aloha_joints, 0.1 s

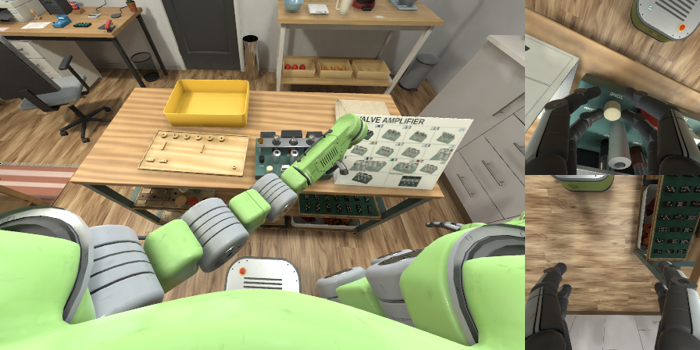R joints 71 -11 69 59 108 162 35, 217 -595 868, 0 0 -100, 100 3 0, 126, tips 18 -74 147, 18 74 147, -18 74 147, -18 -74 147. L joints -47 54 1 49 129 129 112, 510 -230 854, 7 4 -100, -38 92 1, 33, tips 18 25 147, 18 -24 146, -18 -20 145, -18 21 145. Torso joints 648. Base. Camera 101 -1 1479, 52 2 -86, 4 -100 0
[-0.815, 0.937, 0.019, 0.858, 2.253, 2.249, 1.951, 0.26, 0.018, 0.025, 0.147, 0.018, -0.024, 0.146, -0.018, -0.020, 0.145, -0.018, 0.021, 0.145, 1.239, -0.192, 1.208, 1.038, 1.884, 2.820, 0.614, 1.00, 0.018, -0.074, 0.147, 0.018, 0.074, 0.147, -0.018, 0.074, 0.147, -0.018, -0.074, 0.147, 0.648, 0.000, 0.000, 0.000]

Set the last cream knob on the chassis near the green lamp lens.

[-0.814, 0.933, 0.026, 0.863, 2.246, 2.260, 1.943, 0.26, 0.018, 0.025, 0.147, 0.018, -0.024, 0.146, -0.018, -0.022, 0.145, -0.018, 0.021, 0.145, 1.239, -0.192, 1.208, 1.038, 1.884, 2.820, 0.613, 1.00, 0.018, -0.074, 0.147, 0.018, 0.074, 0.147, -0.018, 0.074, 0.147, -0.018, -0.074, 0.147, 0.648, 0.000, 0.000, 0.000]
